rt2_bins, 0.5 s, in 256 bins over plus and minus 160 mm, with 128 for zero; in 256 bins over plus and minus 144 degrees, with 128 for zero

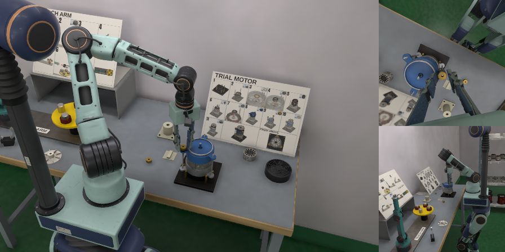R 308 -176 176, 0 0 -100, -66 75 0, 33. Base. Camera -639 -455 1057, 75 21 -63, 29 -96 3

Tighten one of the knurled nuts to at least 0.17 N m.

0 127 128 127 128 128 181 193 128 128 128
